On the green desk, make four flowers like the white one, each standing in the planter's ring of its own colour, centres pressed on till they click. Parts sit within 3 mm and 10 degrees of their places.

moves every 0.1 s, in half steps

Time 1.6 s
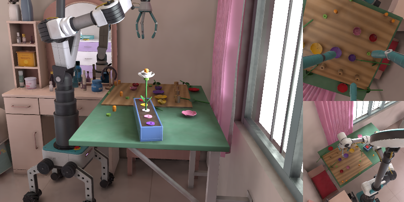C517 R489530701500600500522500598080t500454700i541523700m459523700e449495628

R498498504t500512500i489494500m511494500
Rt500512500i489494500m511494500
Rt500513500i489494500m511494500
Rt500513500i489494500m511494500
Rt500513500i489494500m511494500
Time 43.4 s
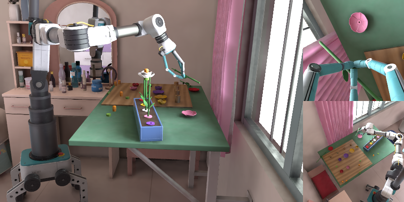C517 R537569599552585513450518584000t500496699i505503699m494504699e422522548

R419418354560544492500
R419424352562544493500
R417428352564542495500
R417434350566542497500e354506445
R417440350568542499500e363512458
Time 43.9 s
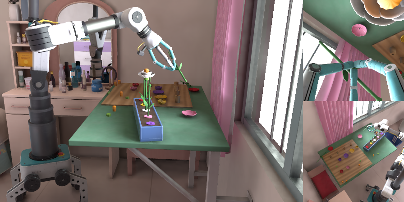C517 R523555571561573529477481595000t500496699i505503699m494504699e392521532

R417450348572540501500e373522469
R414456346574538503500
R414466344577536504500
R412478344579536506500
R414500346579532508500
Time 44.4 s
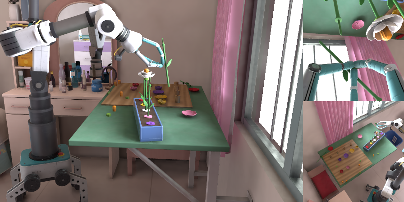C517 R507548542569556545501437577000t500496699i505503699m494504699e369525527

R417524352579530510500e452542500
R426562369575524510500e476550500
R438596390567520511500
R456618427551514508500
R475620460535510507500
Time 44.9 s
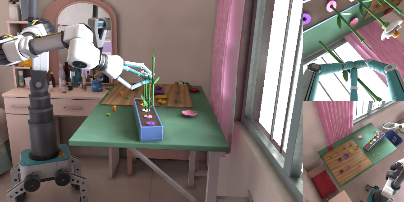C517 R495561520574537556515410541000t500496699i505503699m494504699e362533527

R487600487
R494576500
R496546504
hold
hold
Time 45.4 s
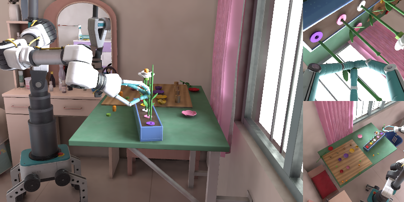C517 R495573519574535557517408536000t500496699i505503699m494504699e362537528

hold
R498498502500500500500
hold
R498496502
hold
R496500502504500496500
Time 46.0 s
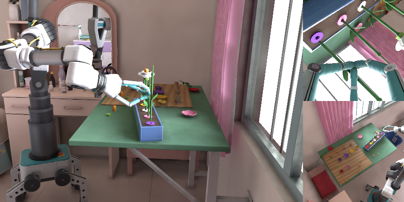C517 R495574519574535557517408536000t500496699i505503699m494504699e363537528

R494506502506500494500
R492512503506500494500
R492514503
R494514502502500498500
R496512502502500498500e514524505
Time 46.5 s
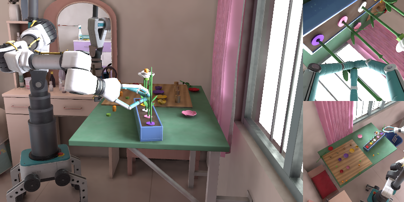C517 R494576519575532558514407533000t500496699i505503699m494504699e362540528

R496512502e514524505
R496514502e516526505
R498512502e514518505
R498512502
R498512502
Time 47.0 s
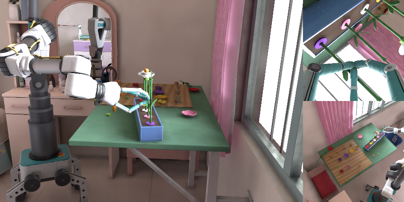C517 R494579519576531558513406532000t500496699i505503699m494504699e363544529

R498512502
R498512502
R498514502
R498514504
R496512504
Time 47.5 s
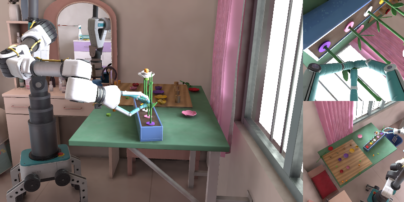C517 R494582519575531558513406533000t500496699i505503699m494504699e364545530

R496512502
R496512502
R498514502
R498512502
R498512502
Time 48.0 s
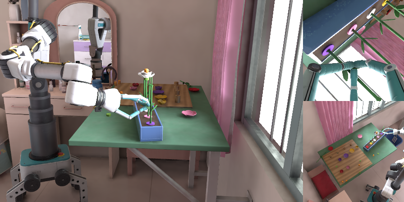C517 R494585519576531558513406532000t500496699i505503699m494504699e364546530

R496512502
R496514504
R498514504
R498512502
R498512502
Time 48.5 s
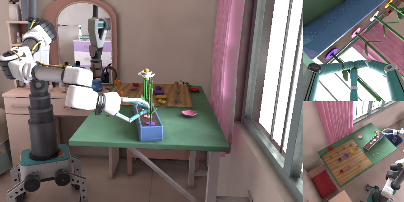C517 R495589519576531558513406532000t500496699i505503699m494504699e365547530

R496512502
R496512502e516516505
R496496502i481488490m520485490e512502501
hold
hold
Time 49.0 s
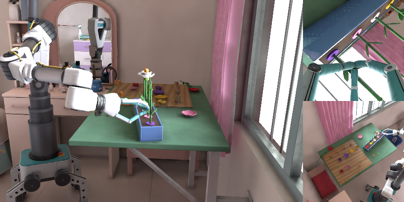C517 R494589519576531558513406532000t500497698i504503699m495505699e365548530

hold
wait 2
R498496502498500498500t500513495i483490492m518487491
Rt500506498i492495497m508494497
R498496502496498498500t500499500i501500500m500501500
R496496502498498498500i501501500m499501500
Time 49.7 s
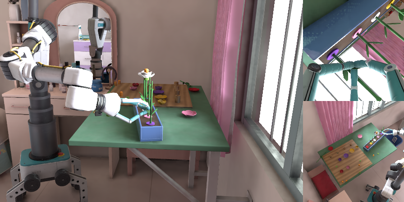C517 R494589519576531558513407533000t500496699i505503699m494505700e365547530

Rt500499500i501501500m499501500
Rt500498500i501501500m499500500
Rt500496500i503501500m497501500
Rt500492500i505502500m495502499
Rm496501499
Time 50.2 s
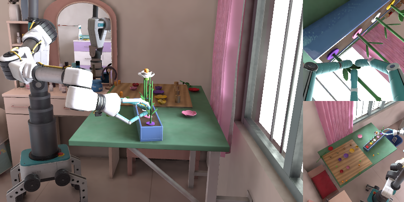C517 R494589519575531558512407534011t500489699i510506699m489508699e365547530

Rt500496501i503502500m498500500
R498496504
R498496506
Rm500499500
hold
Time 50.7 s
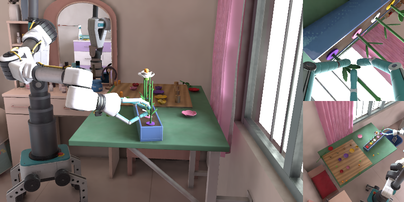C517 R494589520575531558512407534014t500486700i512507699m489507699e365548530

Rm499500500
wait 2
R481492489
R464488477
R437482457
R420476446
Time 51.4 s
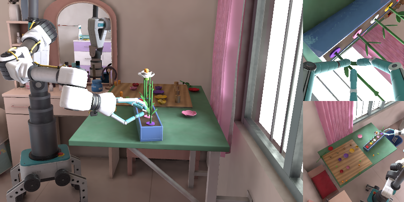C517 R489588515575531558512407534015t500486700i512507699m488507699e363548530

R424462447498500502500
R441446460496500504500
R477426488493500509500
R505414510493500509500t500497500i502501500m498501500
R520416521494500506500t500491500i507504500m493504500
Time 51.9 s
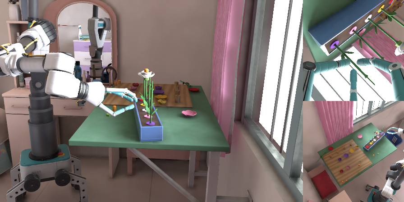C517 R482577510574536557516408537017t500485700i513508699m487508699e357543529

R519432519496500504500t500490500i509505500m491505500
R511456513
R505474508
hold
hold
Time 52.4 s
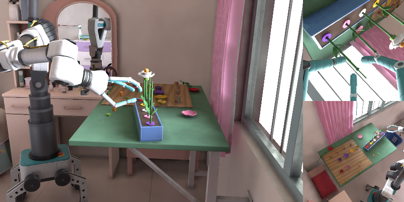C517 R484570512574537556517409538036t500476700i521512700m479512699e357539528

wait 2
R498494504
R498484502e512488499
R498470502e512476497
R496452502e510462497
R496440502e510452495
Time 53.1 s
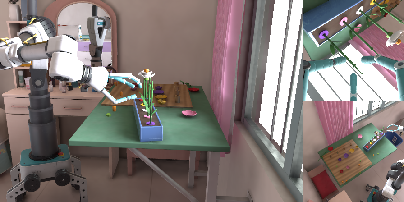C517 R484566512574537556517409538036t500476700i521512700m479512699e357537528

R496426504e508446495
R498422504e508442495
R498428502e508446497
R498434502e510446497
R498440502e510444497
